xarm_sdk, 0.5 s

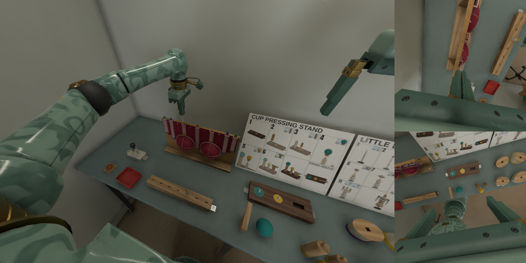R 432 -182 499, 0 0 -100, 0 -100 0, 110. L 582 289 296, 1 -1 -100, -100 0 -1, 1. Base. Head 22 42. Camera 132 31 637, 69 28 -67, 37 -93 0
right.set_servo_cartesian([432.4, -182.1, 498.8, 179.9, -0.1, 0.0])
right.set_gripper_position(850)
left.set_servo_cartesian([581.9, 289.3, 296.1, -179.4, -0.5, -90.0])
left.set_gripper_position(6)
base.move(0.0, 0.0, 0.0)
head.move(22.0, 42.0)

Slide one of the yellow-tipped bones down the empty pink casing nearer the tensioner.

right.set_servo_cartesian([432.4, -182.2, 498.9, 179.9, -0.1, 0.0])
left.set_servo_cartesian([582.4, 288.5, 279.0, -179.4, -0.5, -90.0])
left.set_gripper_position(0)
base.move(0.2, 0.0, 0.0)
head.move(21.8, 41.8)
